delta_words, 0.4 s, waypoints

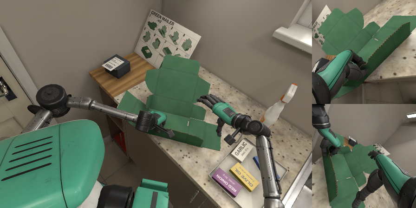R 253 635 480, -24 90 36, -48 -44 76, 96, tips 14 -36 107, 21 129 107, 4 129 109, -12 130 105, -31 123 86. L 54 746 485, 2 100 3, -49 4 -87, 0, tips 17 -39 124, 21 -52 125, 6 -49 124, -12 -45 121, -28 -49 109. Base. Camera 1708, 4 76 65, 100 -5 0

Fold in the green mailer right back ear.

R right 5 down 7 away 10 tipnear 7 cw 5 tipleft 5t501499499i500500500m500502499r500502499l500502498 L right 1 down 10 tipaway 0t502468484i498518491m500508496r500502499l500500500 B500500500
